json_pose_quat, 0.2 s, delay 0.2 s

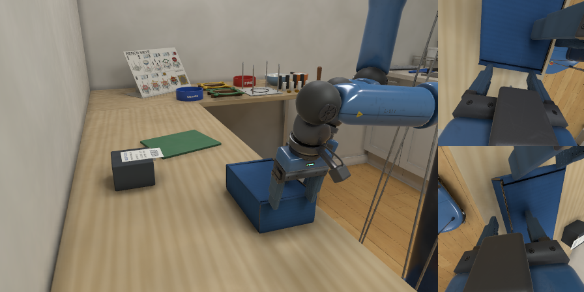R 521 -7 70, 40 -4 -92, 91 -8 40, 60. L 592 76 83, -2 -25 -97, -100 9 0, 76. Base. Camera 972 581 432, -36 -86 -35, -92 39 -1
{"right": {"position": [0.521, -0.007, 0.070], "rotation": [0.151, 0.722, 0.661, 0.138], "gripper": 0.060}, "left": {"position": [0.592, 0.076, 0.083], "rotation": [0.094, 0.670, -0.731, 0.087], "gripper": 0.076}, "base": [0.000, 0.000, 0.000]}

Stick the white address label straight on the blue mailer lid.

{"right": {"position": [0.522, -0.043, 0.116], "rotation": [0.159, 0.720, 0.660, 0.145], "gripper": 0.030}, "left": {"position": [0.590, 0.076, 0.119], "rotation": [0.090, 0.671, -0.731, 0.085]}}
